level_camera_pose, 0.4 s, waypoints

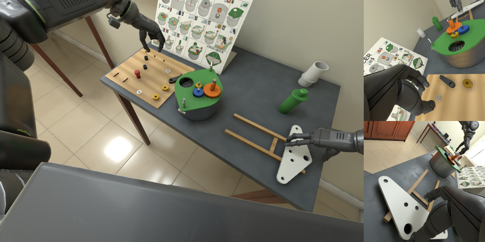R 381 437 145, 0 100 0, -84 0 54, 81, tips 12 -11 103, 20 90 104, 6 89 105, -8 34 55, -18 33 50. L -107 342 513, 2 100 0, -99 1 -16, 27, tips 13 -19 104, 20 -59 105, 5 -59 105, -8 -34 55, -18 -33 50. Base. Head 10 60. Camera 487, 0 87 50, 100 0 0
R595609286500600500416500554081t500500500i500500500m500500500r500500500l500500500 L473586378502600500401501484027t500500500i500500500m500500500r500500500l500500500 B500500500 E500500

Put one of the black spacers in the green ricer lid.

Rt501499500i500501500m500499500l500500499 L456603392500600500402500482027t500500501
